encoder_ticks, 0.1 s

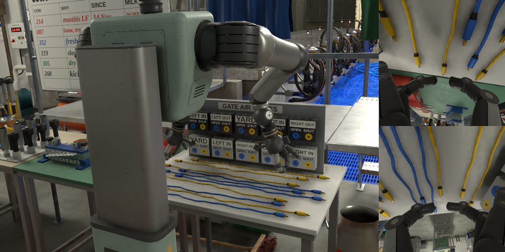R joints 81 12 -124 67 -70 -10 150, 577 -216 68, 7 -37 -93, 100 3 7, 20, tips 0 -22 128, 23 102 129, 0 16 129, -23 102 129. L joints 62 31 -87 65 -77 -37 126, 579 328 52, 8 37 -92, -100 -1 -9, 20, tips 0 22 128, 23 -102 130, 0 -16 130, -23 -102 130. Torso joints 860. Base. Camera -842 -633 668, 83 49 -27, 50 -87 -6
2971,2181,638,2815,1250,1934,3755,20,0,-22,128,23,102,129,0,16,129,-23,102,129,2759,2396,1053,2788,1169,1622,3484,20,0,22,128,23,-102,130,0,-16,130,-23,-102,130,860,0,0,2048

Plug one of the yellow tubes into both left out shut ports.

2932,2175,655,2771,1261,1909,3726,21,0,-20,129,23,103,128,0,19,131,-23,103,128,2752,2392,1049,2779,1185,1621,3474,21,0,20,129,23,-103,128,0,-19,131,-23,-103,128,861,0,0,2048
